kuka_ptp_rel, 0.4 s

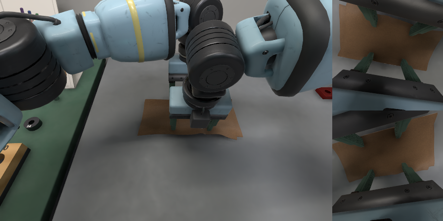R joints 145 24 -106 117 96 -75 91, 449 -63 22, 16 0 -99, -2 -100 0, 77. L joints 129 -3 -92 62 105 -95 -116, 532 -61 22, -16 0 -99, 3 100 0, 77. Torso joints 314. Base. Head 0 50. Camera 220 0 350, 64 0 -77, 0 -100 0

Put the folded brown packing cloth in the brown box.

R: PTP_REL {A1 -0.83, A2 -0.16, A3 -0.54, A4 0.06, A5 -1.09, A6 0.52, A7 0.39}
L: PTP_REL {A1 -0.72, A2 0.00, A3 -0.21, A4 0.00, A5 -0.55, A6 0.48, A7 -0.08}
